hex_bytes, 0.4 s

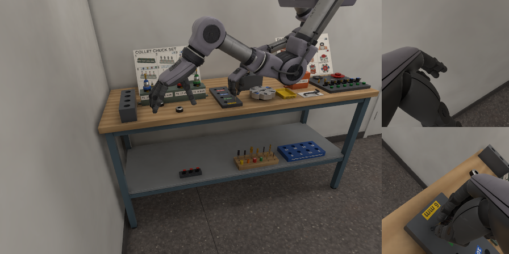R 232 472 1191, 0 100 0, -90 0 -44, 5, tips 15 36 125, 21 57 126, 5 55 126, -11 40 66, -27 38 59. L -64 272 625, 0 100 0, 99 0 17, 96, tips 15 12 123, 26 -105 124, 5 -106 125, -16 -106 122, -40 -102 103. Base. Camera 1357, -2 49 87, 100 5 0

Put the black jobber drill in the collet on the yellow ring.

80180281F800800800FFF8008238018027DB8028007DC7F8800800800800800800800800800800800800000800800800800800800800800800800800800800800800800800800
